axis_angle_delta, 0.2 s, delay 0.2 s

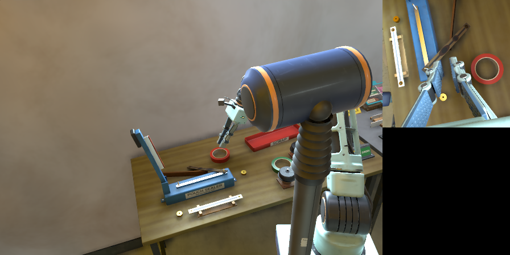R 486 342 174, -19 47 -86, 93 36 -1, 17. Base. Camera -522 267 965, 81 16 -57, 10 -99 -13

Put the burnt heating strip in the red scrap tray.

position: -2.4 1.5 -2.5; rotation: -0.26 -0.05 -0.96 23.9; gripper: 2.7
base: 0.0 0.0 0.0
